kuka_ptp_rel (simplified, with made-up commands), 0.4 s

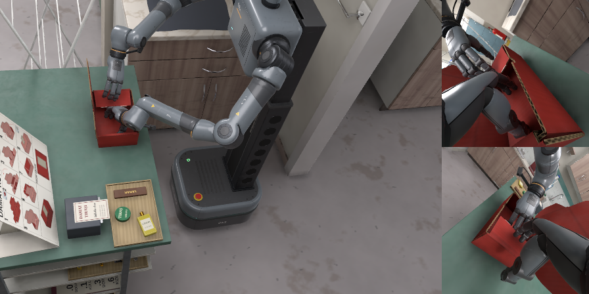R joints 35 39 -49 96 64 -51 -43, 582 -62 84, 26 -2 -96, 12 99 2, 77, tips 17 0 123, 28 96 124, 6 93 125, -17 93 121. L joints 36 42 -57 87 76 -37 -62, 586 82 20, 35 -4 -94, 0 100 -4, 81, tips 16 2 123, 28 -96 125, 6 -95 125, -17 -94 121. Torso joints 799. Base. Camera 783 1263 1580, -31 -52 -79, -95 25 20

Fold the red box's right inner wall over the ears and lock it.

R: PTP_REL {A1 -6.54, A2 0.10, A3 -2.27, A4 1.47, A5 -14.96, A6 13.12, A7 -4.52}
R: SET_index({index_x -0.2, index_y -1.3, index_z 0.3})
L: PTP_REL {A1 0.05, A2 -0.07, A3 0.00, A4 -0.15, A5 0.10, A6 -0.02, A7 -0.11}
L: GRIP(65.7)
L: SET_thumb({thumb_x 1.1, thumb_y -0.3, thumb_z 0.6})
